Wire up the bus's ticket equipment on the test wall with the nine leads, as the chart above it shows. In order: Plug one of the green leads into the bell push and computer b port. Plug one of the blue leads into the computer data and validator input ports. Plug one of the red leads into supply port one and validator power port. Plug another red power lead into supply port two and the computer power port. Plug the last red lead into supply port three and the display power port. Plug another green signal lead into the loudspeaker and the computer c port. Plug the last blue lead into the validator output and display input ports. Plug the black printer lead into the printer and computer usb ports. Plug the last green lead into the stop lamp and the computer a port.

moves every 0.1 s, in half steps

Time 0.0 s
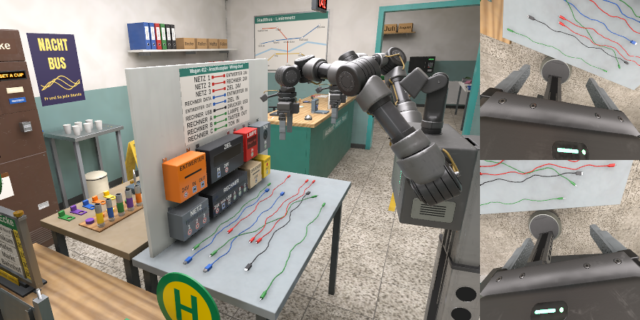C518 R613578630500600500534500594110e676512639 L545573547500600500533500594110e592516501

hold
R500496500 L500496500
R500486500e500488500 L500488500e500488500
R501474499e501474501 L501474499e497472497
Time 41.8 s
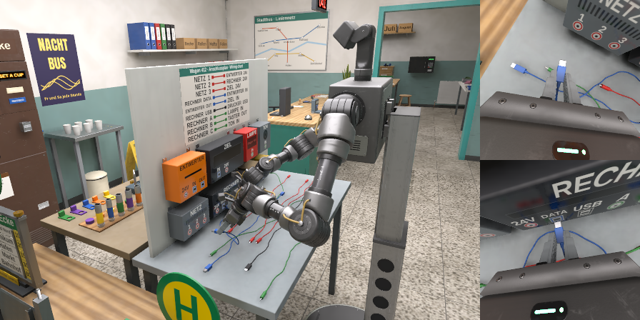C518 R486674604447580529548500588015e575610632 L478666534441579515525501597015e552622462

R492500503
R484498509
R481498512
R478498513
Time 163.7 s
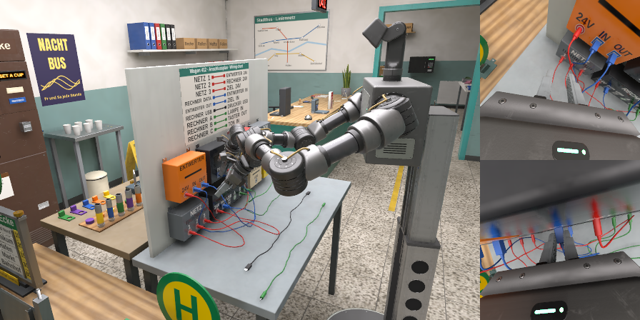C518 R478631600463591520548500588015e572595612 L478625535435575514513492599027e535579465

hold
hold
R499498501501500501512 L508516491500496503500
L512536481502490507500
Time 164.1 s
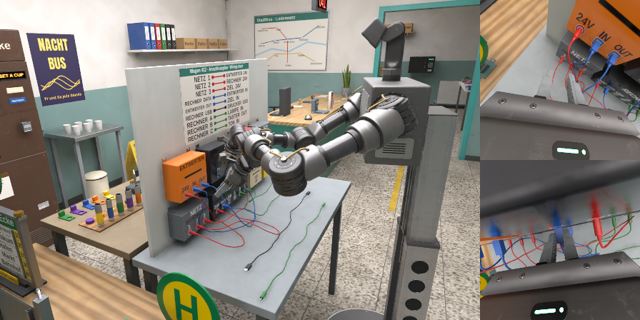C518 R478631600462590521548500588015e572595612 L478626535435574514512492599027e536580464

L518554471505486512500
L522564466505484515500e538540451
L528568460504482517500
R505498497 L530562454504478514500
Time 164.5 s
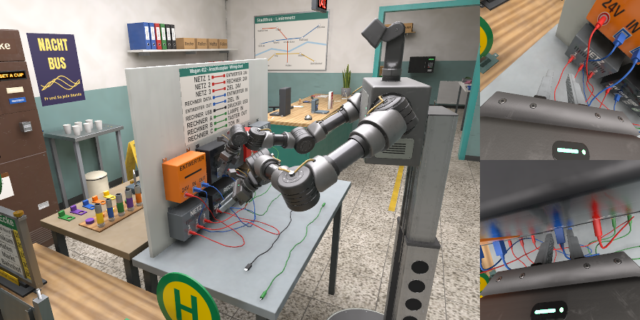C518 R478631600462590521548500588027e572595612 L482638529428568509503490599027e543588456

R524486492 L538550446502476507500
R543476485500500503500 L542536444500474503500
R563478478 L541524448497474497500
R575486476 L537512455497478495500
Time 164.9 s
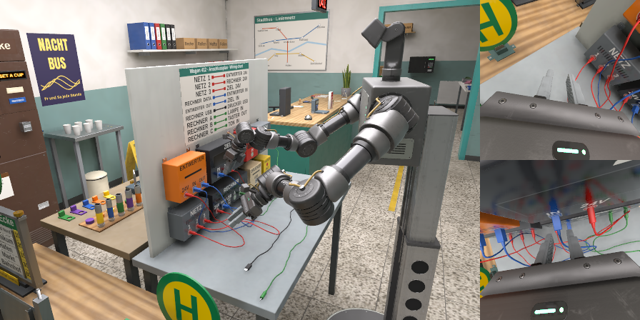C518 R484628598461590521548500588027e576602615 L489648517424565496485489598027e552598451

R575492479 L533508457497480495500
R568494481 L528506460496482496500e574594537
R552496484 L521506468496484496500e560574538
R526498491 L510504482e534538522
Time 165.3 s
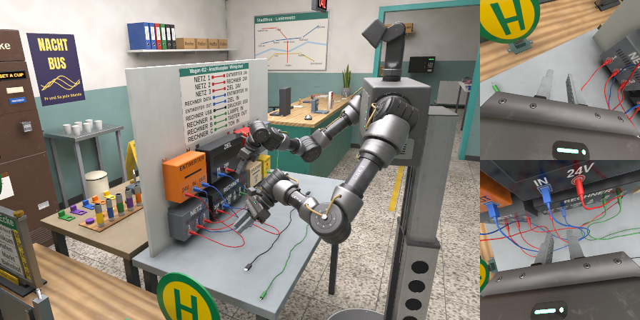C518 R500625592460589521548500588027e581609619 L496649508429568483470493595027e567616456

L503502497e509510508
Le500500503
hold
hold
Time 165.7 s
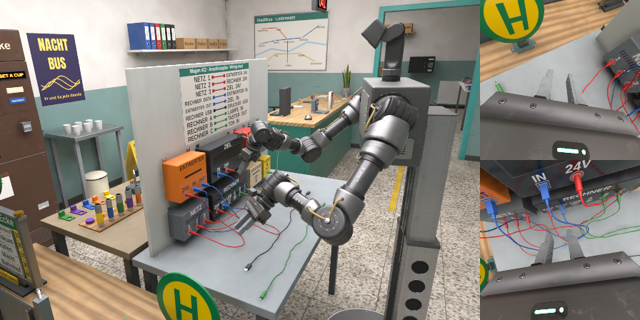C518 R501625592461590521548500588027e581609619 L497650507429568481469493595027e568618457

hold
R501498501
hold
hold
hold
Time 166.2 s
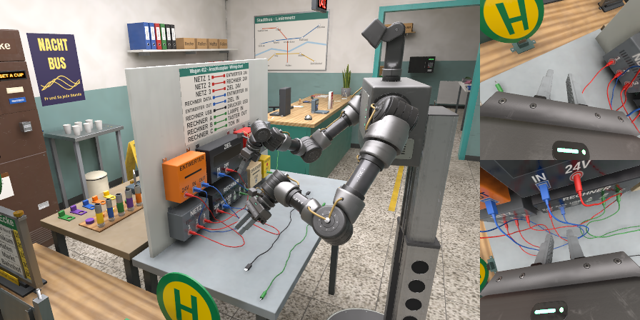C518 R501625592461590521548500588027e581609619 L497650507429568482469493595027e568618457

hold
B499500496
B497500484
B494500465
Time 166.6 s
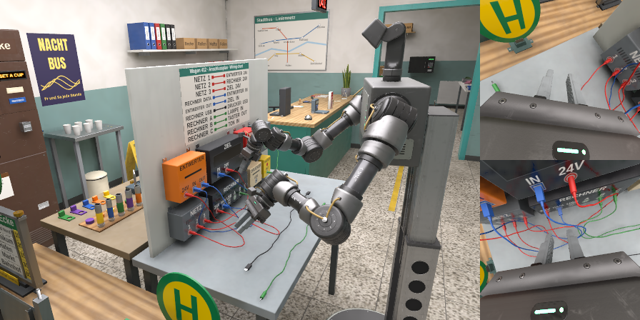C518 R503625596462590523551500586027e583609620 L496650511429568484472493596027e566617458

R503500505 L502498504 B490500449
B488501440
R506498505 L503496505 B488501438
B489501443
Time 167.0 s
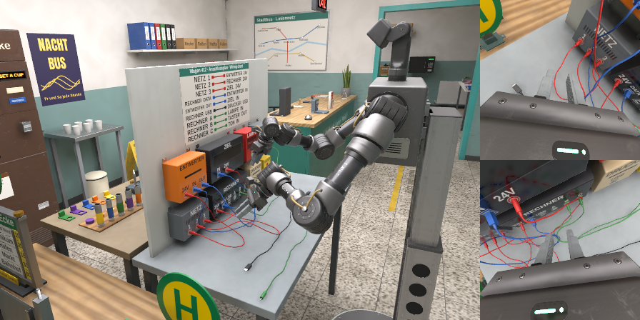C518 R516625619466590528564500577027e600609629 L496650536427568495487493599027e556618473

B492500456
L498502496 B495500474
hold
R496500496 L498502496
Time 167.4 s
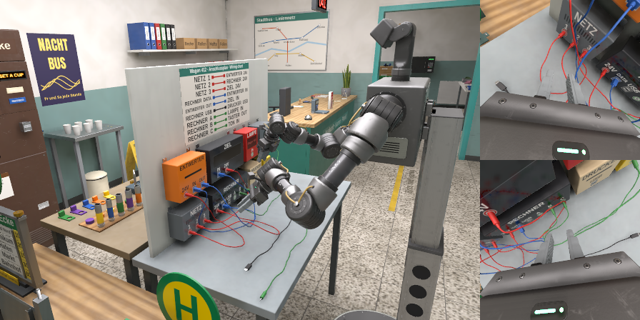C518 R526625630468590531570500571027e610609633 L498650549427568501496493600027e552618481

hold
R499500499
hold
hold
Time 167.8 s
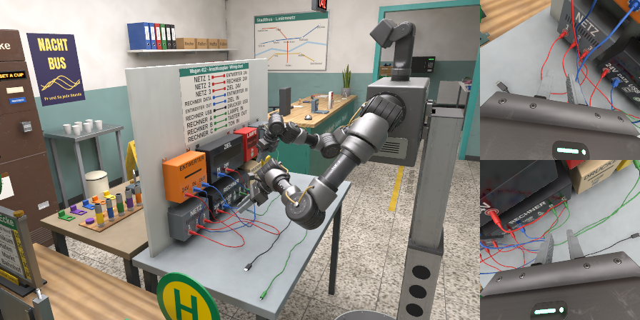C518 R525625629468590531570500571027e609609633 L498650548427568501496493600027e552618481

hold
hold
R521512516499510504500 L501504487499494499500
R542526535499520507500 L504508474499488499500
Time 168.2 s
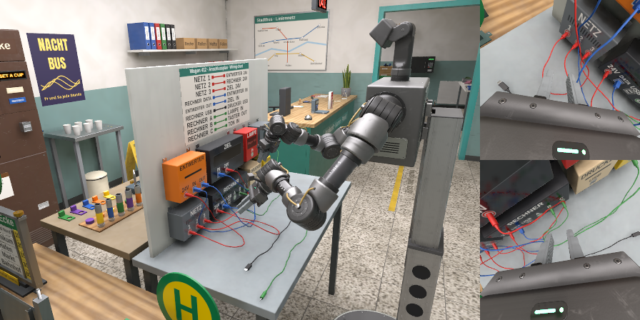C518 R527627631468589532573502568027e610610634 L497651546427569499493494600027e554619481

R559538551499526510500 L509512463497482497500
R567540557499530513500 L510510458497480497500
R573546560498534514500 L509514454498478496500
R574550558499534513500 L509516451498478496500
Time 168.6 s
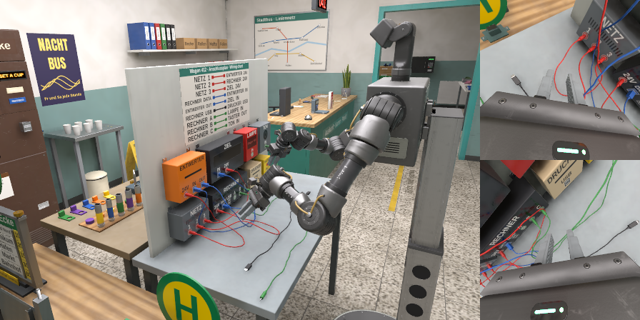C518 R542636643468586539586510550027e624617647 L499653537430570487478496597027e562625480

R575550557498534511500 L509520449498478496500
R577550555496534510500 L510522450500480494500
R579554555496534507500 L511524446501480493500
R578554554496534507500 L514526445501480493500
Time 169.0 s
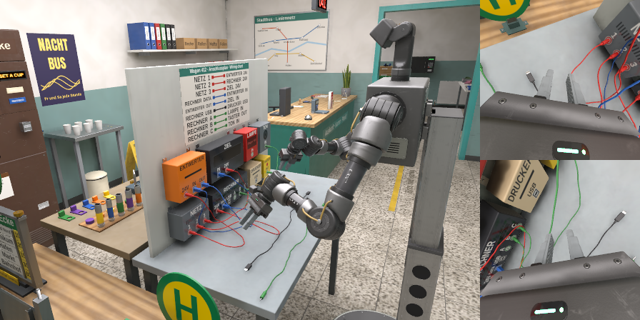C518 R558647655472585545595517527027e639620659 L501658526436574478464497593027e568628477

R579552552497536506500 L514526445501480493500
R582552549497536503500 L513526447502480491500e535516500
R580548548497536500500 L513524453502480491500e531516504
R582548547496536499500 L512526457500478492500e524512500
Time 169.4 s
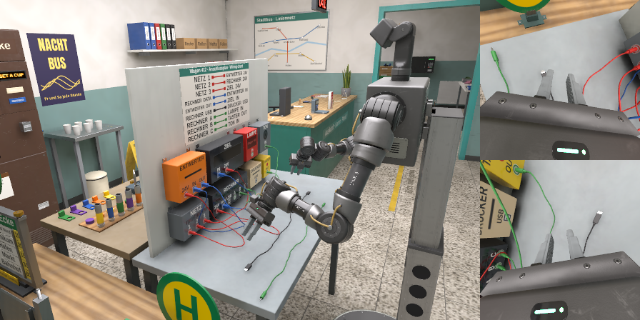C518 R573657664481585549598520504027e653621667 L504663517444577471452498588027e575631476

R582546544497536497500 L509528463500478494500e511506497
R577544540497536497500 L507530471501478496500e504502498
R564548531495536493500 L507534480500478497500
R548550521492534488500 L505538486500478497500
